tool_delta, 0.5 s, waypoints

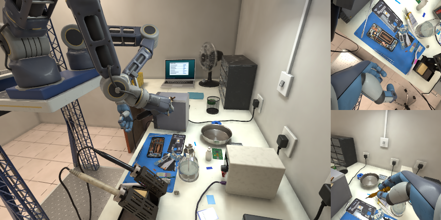R -15 267 536, 18 74 64, 96 0 -27, 2, tips 13 31 104, 20 45 105, 5 46 105, -9 32 50. L -199 368 567, -12 36 -93, -23 -92 -32, 14, tips 14 -21 90, 14 -58 91, 6 -37 62, -9 -34 55. Camera 516, -3 45 89, 100 6 0

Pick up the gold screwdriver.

R470490542488447519498t501513495i498494497m500492496r500500500 L466407546496508472499t500500500i500500500m500500500r500500500
